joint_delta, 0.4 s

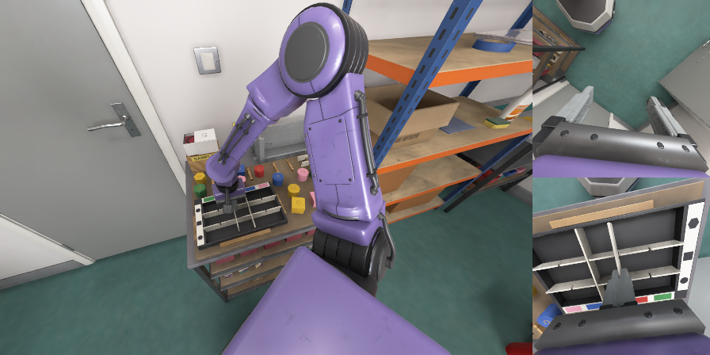R joints 154 15 3 124 -22 -37 65, 423 -266 843, 4 -2 -100, 53 85 0, 2. L joints 165 -14 -38 98 49 -94 -12, 429 402 1100, 0 0 -100, 0 100 0, 94. Torso joints 662. Base. Head -50 47. Camera 101 -62 1379, 44 -53 -73, -77 -64 0

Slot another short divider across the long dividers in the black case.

R489498497498494512497498 B500500500
